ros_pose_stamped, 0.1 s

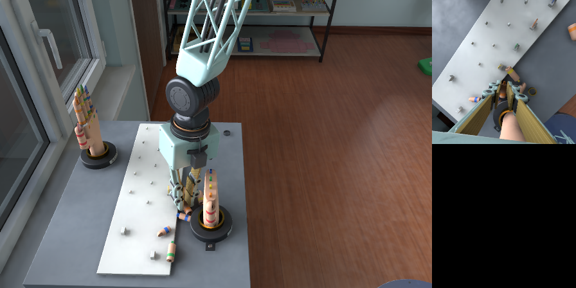R 834 -178 811, 11 5 -99, -85 -52 -11, 16. Base. Camera 741 404 1544, 1 -74 -67, -100 -2 1
pose: {position: {x: 0.8343, y: -0.1779, z: 0.8108}, orientation: {x: -0.871, y: 0.487, z: -0.035, w: 0.046}}
gripper: {position: 0.0162}
base: {forward: 0.0000, left: 0.0000, turn_left: 0.000}

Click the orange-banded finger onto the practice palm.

pose: {position: {x: 0.8343, y: -0.1779, z: 0.8178}, orientation: {x: -0.872, y: 0.487, z: -0.035, w: 0.046}}
gripper: {position: 0.0003}
